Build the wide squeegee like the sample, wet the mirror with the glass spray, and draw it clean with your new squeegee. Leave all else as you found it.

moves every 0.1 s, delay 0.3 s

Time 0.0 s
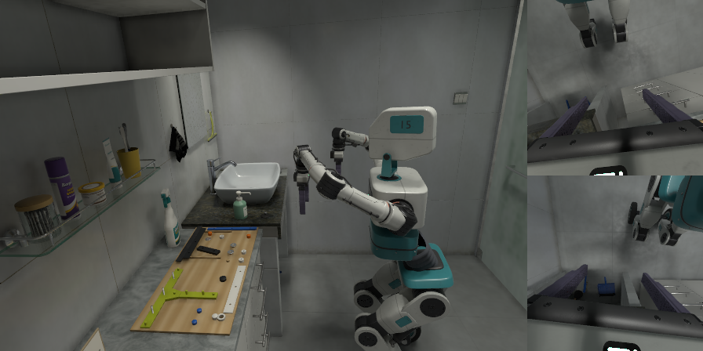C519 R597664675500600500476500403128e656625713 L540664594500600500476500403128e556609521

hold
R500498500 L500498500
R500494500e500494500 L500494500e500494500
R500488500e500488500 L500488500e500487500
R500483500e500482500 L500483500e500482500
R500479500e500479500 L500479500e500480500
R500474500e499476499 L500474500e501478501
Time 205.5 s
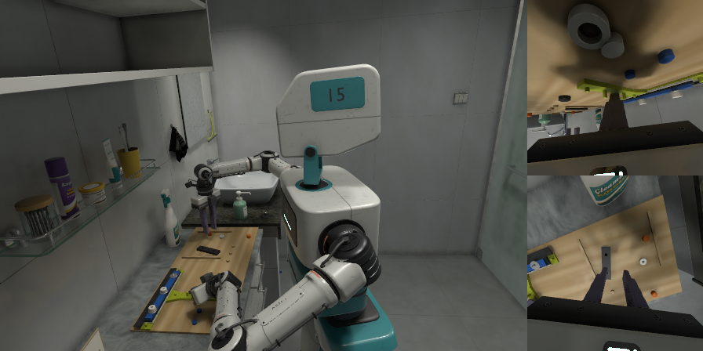C519 R434669562499600499554501584037e504605591 L429686483443554562426500432000e480634369

R505518516500491500500
R502520508
R500518503501499500500
R500513501
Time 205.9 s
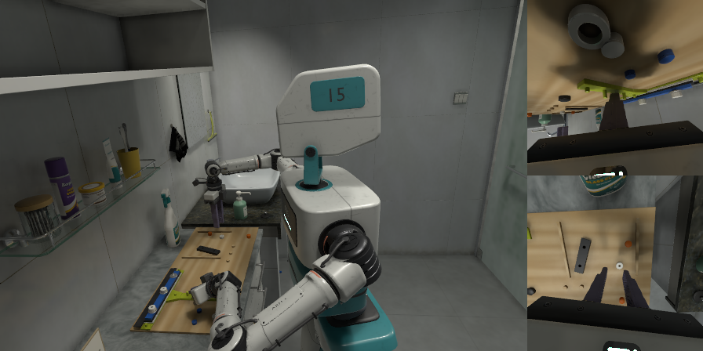C519 R441672578499600499528501596037e514604594 L429686483443554562427500432000e480634369

R499508499
hold
R499501500
hold
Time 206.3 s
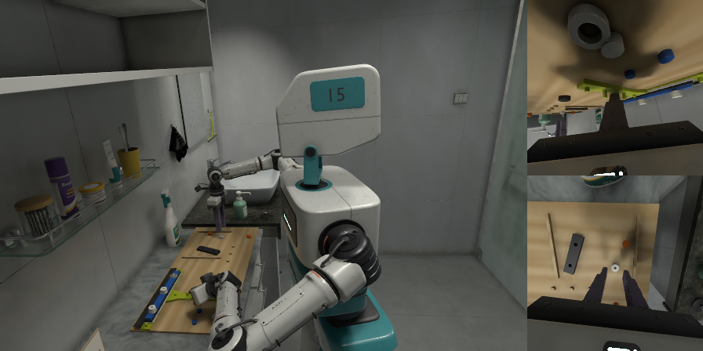C519 R442680580500600500525500597037e515604594 L429686483443554562427500432000e480634369

hold
R499504500
R499509500
R498515501
R498518501
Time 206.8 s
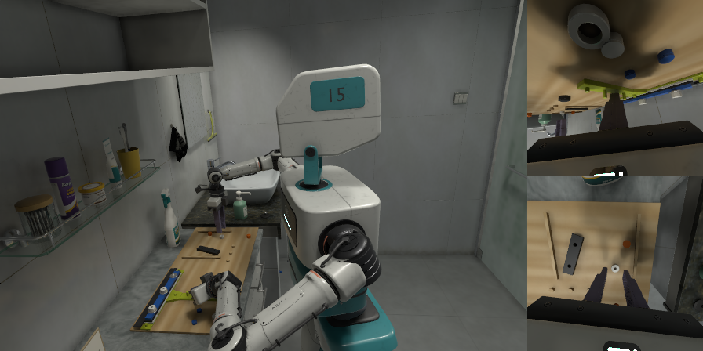C519 R441681580499600500525500597037e515604594 L429686483443554562427500432000e480634369

R499517500
R499513500
R499508500
R499505500
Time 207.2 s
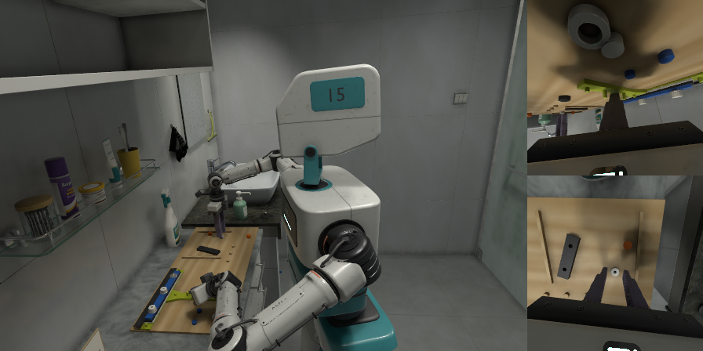C519 R441687580500600500525500597037e514605594 L429686483443554562427500432000e480634369

hold
R499501500500500499479
hold
hold
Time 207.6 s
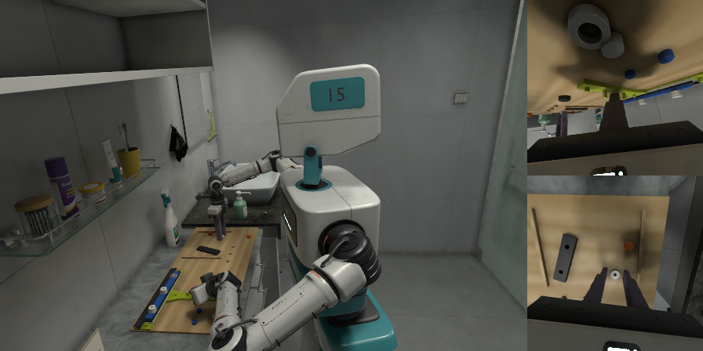C519 R441690580500600500525500597037e513605594 L429686483443554562427500432000e480634369

hold
R500501500
hold
hold
